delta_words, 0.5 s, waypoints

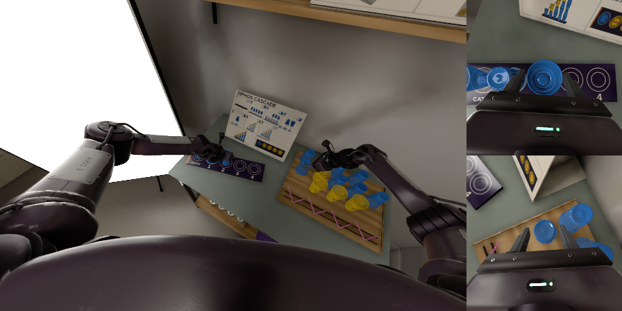R 398 705 433, -35 83 42, 77 0 64, 60. L -45 713 493, 19 83 53, 94 0 -34, 78. Base. Camera 1562, 0 83 56, 100 0 0

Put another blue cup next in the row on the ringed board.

R down 5 near 1 tipaway 0 close 13 L right 0 B500500500
